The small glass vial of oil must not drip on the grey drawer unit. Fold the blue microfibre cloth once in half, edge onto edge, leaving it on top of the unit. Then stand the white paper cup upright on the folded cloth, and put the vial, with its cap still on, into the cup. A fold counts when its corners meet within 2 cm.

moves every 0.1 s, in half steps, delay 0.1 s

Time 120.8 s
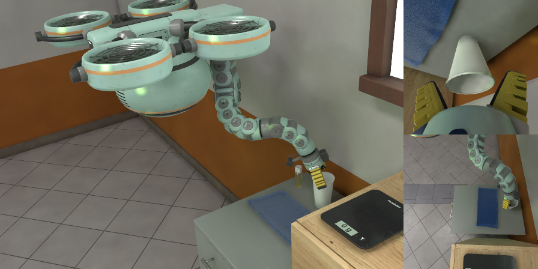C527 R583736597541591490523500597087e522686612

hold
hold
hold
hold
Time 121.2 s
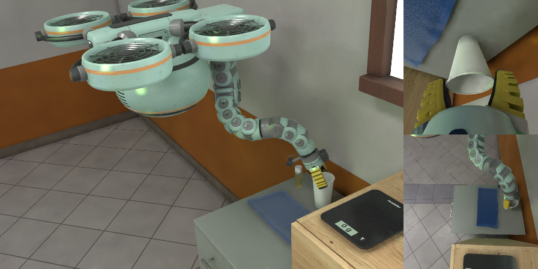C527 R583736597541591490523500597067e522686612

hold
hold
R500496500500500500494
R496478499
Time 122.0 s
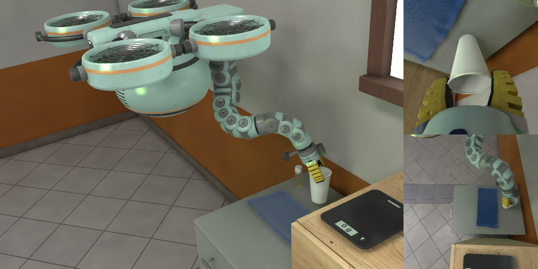C527 R576726594542590489524501597063e514681609

R404492467501502501500
R405502466e419498508
R409506467e427502512
R423516472500500500500e444510518
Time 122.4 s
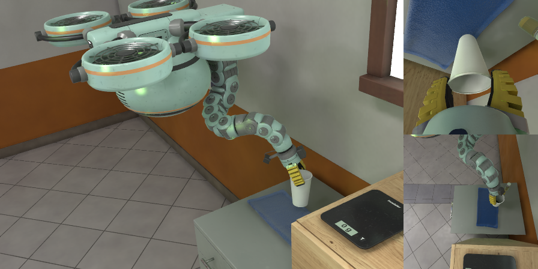C527 R557726588541590490524500597063e498680610

R443528478e465520519
R469536489
R487536496
R496524499
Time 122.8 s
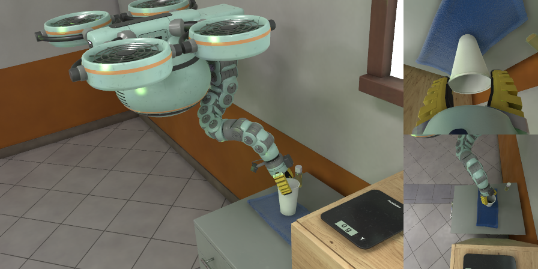C527 R549731585541591490524500597063e493683612

hold
hold
hold
R500500500500500500522
hold
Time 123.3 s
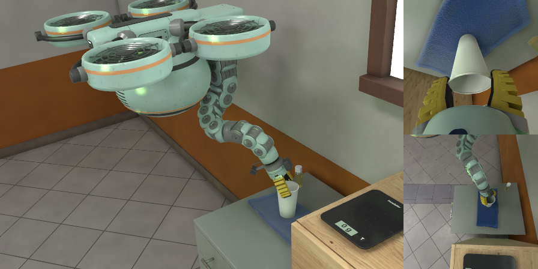C527 R548733585541591490524500597062e493684613

hold
hold
hold
hold
hold
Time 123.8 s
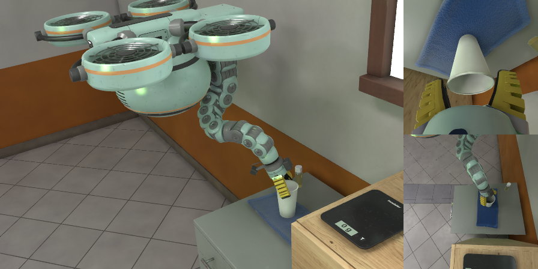C527 R548733585541591490524500597083e493684613

hold
hold
hold
R503474506
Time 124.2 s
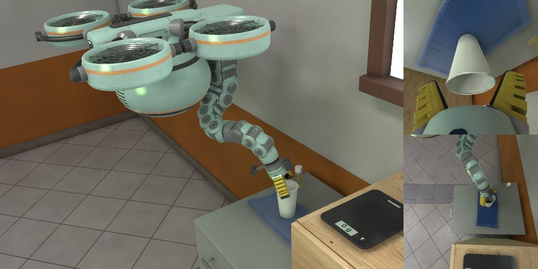C527 R548733585541591490524500597085e493684613

R506452517499502501500
R520454548501502507500
R535474582504502513500
R546492601506502517500
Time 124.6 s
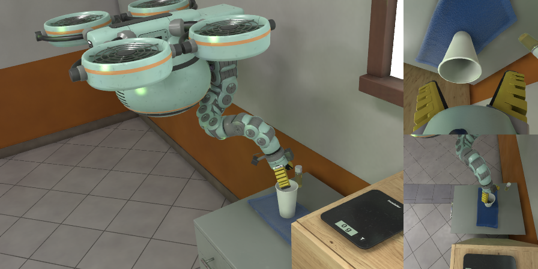C527 R552725594537592490525500597085e495681614

R548506606506502517500
R546512607506502517500e564502512
R543514607506502517500e568488499
R543516604506502517500e579482496
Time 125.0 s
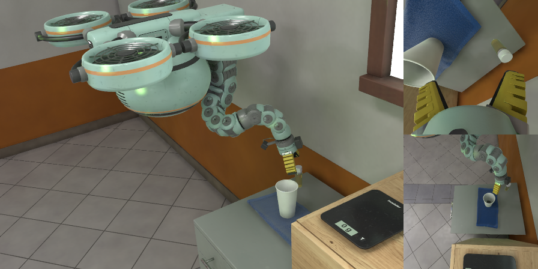C527 R560727613527596492527501596085e504683617

R542520597506504517500e585486505
R532528573504502513500e564498512
R517534545
R504524518
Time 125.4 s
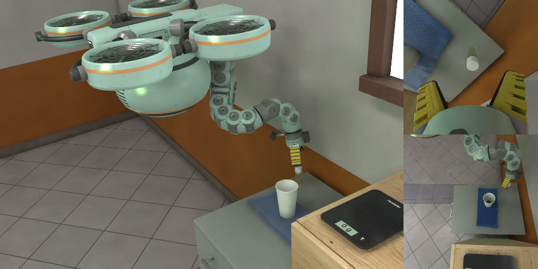C527 R568733630516598494528501596085e521681619

hold
hold
R501500499
R500504500500500500460
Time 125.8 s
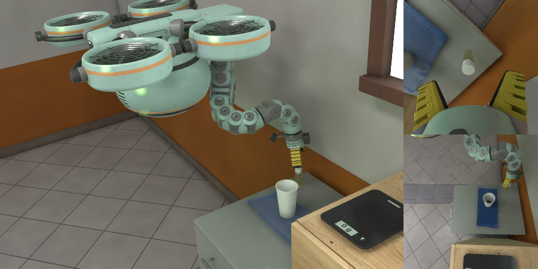C527 R568734631517598494528501596085e521682620

R500516497503500500460
R499530496503500500460
R499536496
R500532500500498500460
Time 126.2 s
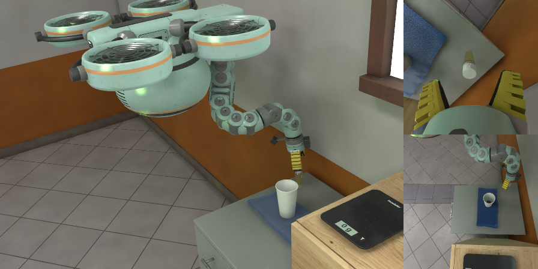C527 R568739630516599496528500596074e521684620

R500518500500500500460
R500506500500500500460
R500500500499500499460
R500498500499500499462
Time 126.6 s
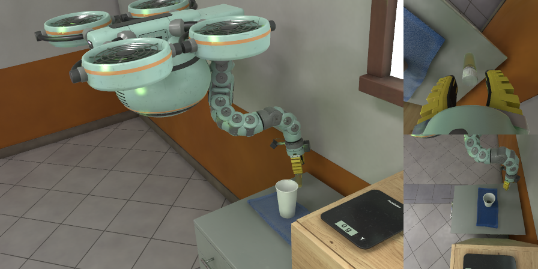C527 R568741630516599496528500596046e521685620

R500498500500500500500
hold
hold
R500502500
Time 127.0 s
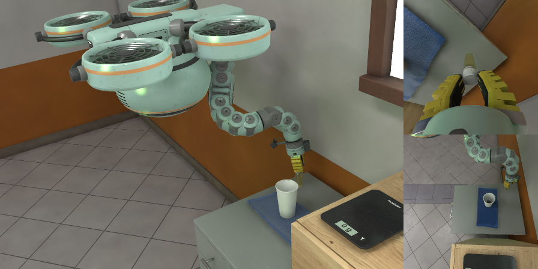C527 R568741630516599495528500596024e521685620

hold
hold
R500476500
R499444499500500500492
